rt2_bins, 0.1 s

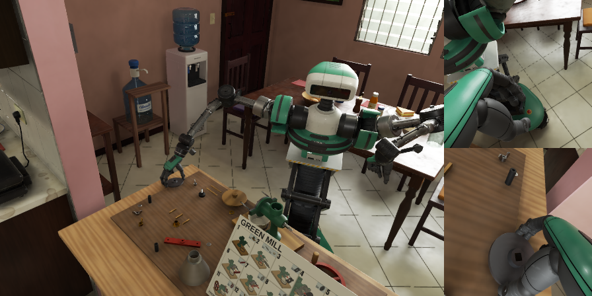R 363 -657 19, 8 16 -98, 77 -63 -4, 83, tips 15 -2 124, 24 96 125, 6 97 125, -10 40 60, -21 40 55. L 355 268 296, -3 29 -96, 98 20 3, 26, tips 15 -26 125, 24 -67 125, 6 -67 125, -10 -40 66, -21 -39 59. Base. Camera 1529 -36 1026, -81 -26 -52, -33 94 4

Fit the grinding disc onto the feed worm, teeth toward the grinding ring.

0 128 128 130 128 128 128 74 128 128 128 128 128 128 128 128 128 128 129 127 128 129 126 128 128 128 128 128 128 185 128 128 128 128 128 128 128 128 128 128 128 128 128 128 128 128 128 128
